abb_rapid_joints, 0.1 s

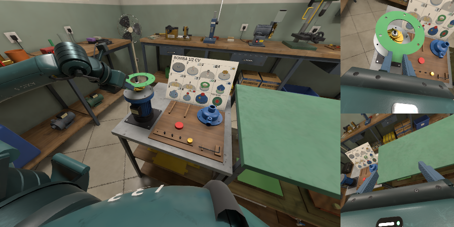R joints 104 120 -36 111 -63 93 10, 214 -502 483, 86 4 -50, -3 -99 -14, 110. L joints 105 89 -90 133 -111 68 47, 444 343 257, 71 -2 -71, -1 -100 1, 27. Torso joints 322. Base. Head 20 42. Camera 107 29 496, 69 26 -68, 35 -94 0
T_ROB_R: MoveAbsJ [103.9,120.4,-36.3,111.2,-63.4,92.8,10.1], vmax, fine, tool0;
T_ROB_R: g_MoveTo 110.0;
T_ROB_L: MoveAbsJ [105.0,89.1,-89.7,132.6,-110.7,68.1,47.3], vmax, fine, tool0;
T_ROB_L: g_MoveTo 27.0;
Set_torso [321.5];
Set_base [0.0,0.0,0.0];
Set_head [20.3,42.5];

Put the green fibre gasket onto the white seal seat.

T_ROB_L: MoveAbsJ [102.1,91.5,-91.3,131.6,-113.1,64.2,45.0], vmax, fine, tool0;
T_ROB_L: g_MoveTo 0.9;
Set_base [0.0,0.2,0.0];
Set_head [20.2,42.4];
